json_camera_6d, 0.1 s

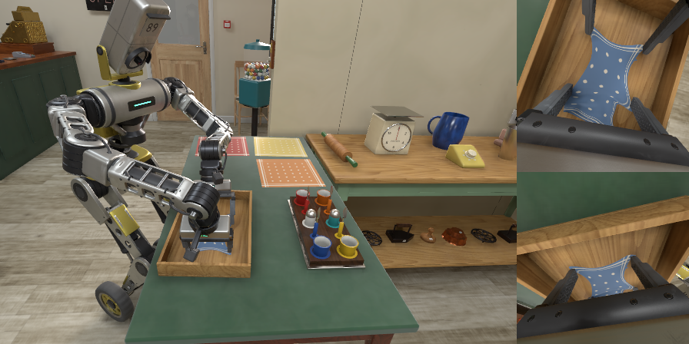R -129 197 735, -6 66 75, -100 -2 -6, 96. L -136 145 833, 1 100 6, -99 2 -13, 105. Base. Camera 543, 4 -89 -46
{"right": {"position": [-0.129, 0.197, 0.735], "rotation": [0.025, 0.749, -0.662, -0.998, -0.021, -0.062], "gripper": 0.096}, "left": {"position": [-0.136, 0.145, 0.833], "rotation": [0.132, 0.056, -0.990, -0.991, 0.018, -0.131], "gripper": 0.105}, "base": [0.000, 0.000, 0.000]}

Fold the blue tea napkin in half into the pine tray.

{"right": {"position": [-0.132, 0.207, 0.739], "rotation": [0.008, 0.742, -0.670, -0.996, -0.050, -0.068], "gripper": 0.097}, "left": {"position": [-0.135, 0.155, 0.838], "rotation": [0.122, 0.081, -0.989, -0.992, 0.020, -0.121], "gripper": 0.105}, "base": [0.000, 0.000, 0.000]}
